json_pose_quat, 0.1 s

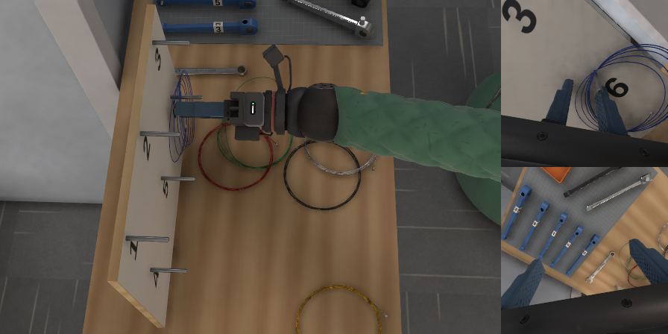R 566 -572 274, 0 0 -100, 0 100 0, 110. L 891 -437 164, 65 -76 -1, -32 -27 -91, 30. Camera 1129 -11 996, -26 -32 -91, -69 72 -5
{"right": {"position": [0.566, -0.572, 0.274], "rotation": [0.001, 0.000, -1.000, -0.001], "gripper": 0.110}, "left": {"position": [0.891, -0.437, 0.164], "rotation": [0.101, -0.383, 0.598, -0.697], "gripper": 0.030}}

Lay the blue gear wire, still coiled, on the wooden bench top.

{"right": {"position": [0.565, -0.572, 0.274]}, "left": {"position": [0.899, -0.445, 0.164], "rotation": [0.102, -0.383, 0.597, -0.697]}}
